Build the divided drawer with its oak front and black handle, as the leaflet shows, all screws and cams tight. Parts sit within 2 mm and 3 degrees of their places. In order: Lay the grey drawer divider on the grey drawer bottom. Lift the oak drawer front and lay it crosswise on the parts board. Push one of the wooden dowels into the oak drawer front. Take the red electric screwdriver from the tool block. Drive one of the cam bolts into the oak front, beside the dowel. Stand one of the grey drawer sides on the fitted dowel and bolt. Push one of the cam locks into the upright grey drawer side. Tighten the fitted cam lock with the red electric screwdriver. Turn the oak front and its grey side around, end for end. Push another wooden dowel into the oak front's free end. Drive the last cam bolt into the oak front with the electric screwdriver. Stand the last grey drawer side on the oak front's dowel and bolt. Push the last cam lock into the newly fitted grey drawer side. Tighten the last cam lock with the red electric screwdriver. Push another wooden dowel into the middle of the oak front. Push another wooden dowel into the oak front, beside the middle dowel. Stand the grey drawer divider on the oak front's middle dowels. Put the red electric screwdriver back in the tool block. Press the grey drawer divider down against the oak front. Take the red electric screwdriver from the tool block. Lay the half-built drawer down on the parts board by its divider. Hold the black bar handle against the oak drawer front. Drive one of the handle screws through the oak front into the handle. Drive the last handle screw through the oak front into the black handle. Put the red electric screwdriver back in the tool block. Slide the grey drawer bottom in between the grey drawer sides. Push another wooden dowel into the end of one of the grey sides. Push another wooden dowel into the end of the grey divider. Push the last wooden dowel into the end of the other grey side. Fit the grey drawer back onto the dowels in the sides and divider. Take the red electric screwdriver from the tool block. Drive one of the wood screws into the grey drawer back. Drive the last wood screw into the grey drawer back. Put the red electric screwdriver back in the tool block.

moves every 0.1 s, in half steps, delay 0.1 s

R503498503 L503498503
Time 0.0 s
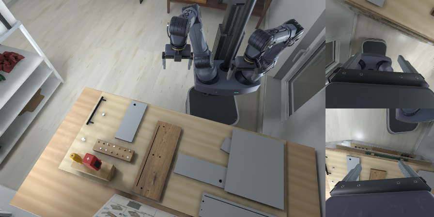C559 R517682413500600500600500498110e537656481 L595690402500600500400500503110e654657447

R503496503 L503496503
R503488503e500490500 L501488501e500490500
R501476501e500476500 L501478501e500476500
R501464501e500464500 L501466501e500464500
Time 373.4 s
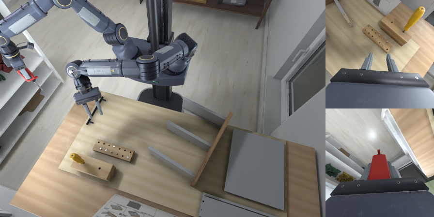C559 R322691413490599494559501419042e394611455 L416705359521580444406500466040e483653387

hold
hold
hold
hold
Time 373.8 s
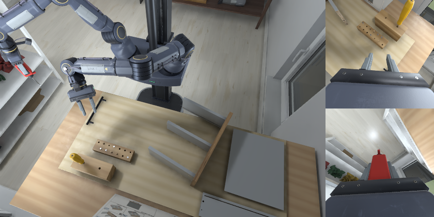C559 R318691418489599494556501417042e391611459 L411705361519580444405500469040e478653387

hold
hold
hold
L500498503501506499488
L496498504501512496500
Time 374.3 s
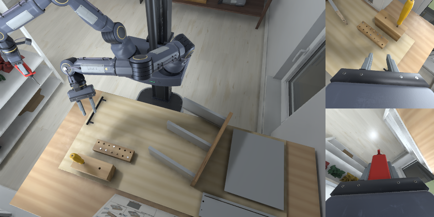C559 R318691418489599494556501417042e391611458 L411705361519580444405500469040e478653388

L490498505502520491500
L486498506505528488500
L483498507505534486500
L483498507505534486500
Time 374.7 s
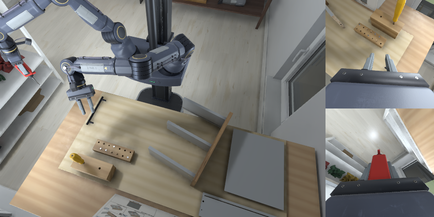C559 R318691418489599494556501417042e391611458 L409705362516581443402506482028e477652388

L483500507505534486500
L483500507506534484500e493508502
L483500507506534484500
L483500507505534486500
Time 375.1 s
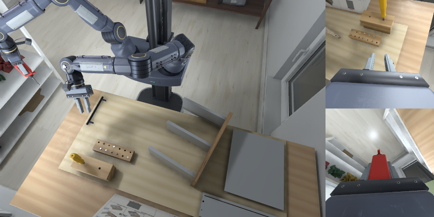C559 R318691418489599494556501417042e391611458 L404705363511581442402518507028e476652389

L485500508505536486500
L486498506505536486500
L486500506505536486500
L486502506503534487500
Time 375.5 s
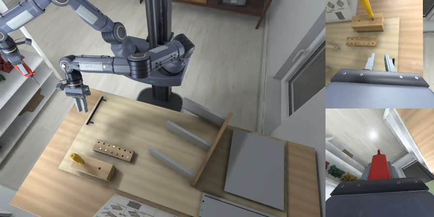C559 R318691418489599494556501417042e391611458 L401705364505582443409528532028e476652390

L486502506505534488500e498510496
L486502506506536487500
L488504505505536486500
L489504506505534486500
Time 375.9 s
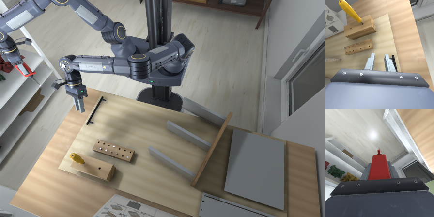C559 R318691418489599494556501417042e391611458 L397706365499584446424535555028e476653389

L488504508503534487500
L488504508503534487500
L491504508503536487500
L492504506506536487500e500512494
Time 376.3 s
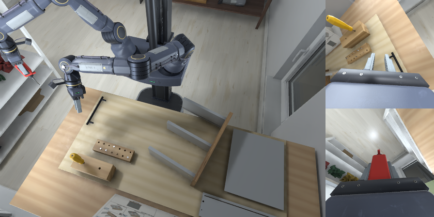C559 R318691418489599494556501417042e391611458 L394707367495586449444540572028e475654389

L492506506506536487500
L492508506505536488500
L492508509503536487500
L495508509503534487500
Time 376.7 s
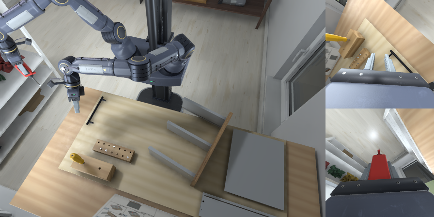C559 R318691418489599494556501417042e391611458 L392709368490588454468541585028e476655388

L493508507505536488500
L495508506504536490500
L496510507504536490500e501516493
L496510510504536490500
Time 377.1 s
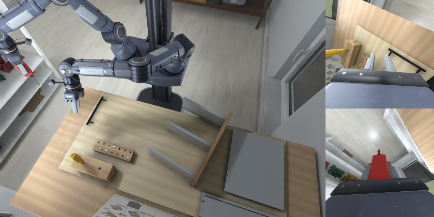C559 R318691418489599494556501417042e391611458 L390711369487590459495541591028e476656388

L496510507505536488500
L499510507505536488500
L499512507504536490500
L500514508504536490500
